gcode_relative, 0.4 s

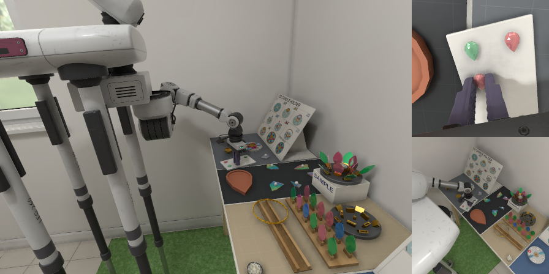R 584 171 23, 1 0 -100, -16 99 -1, 14. Base. Camera 299 -702 546, 14 91 -38, 98 -19 -9

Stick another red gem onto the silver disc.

G91 G1 X3.2 Y4.9 Z32.2 A0.5 B-3.4 C16.6 S0.0
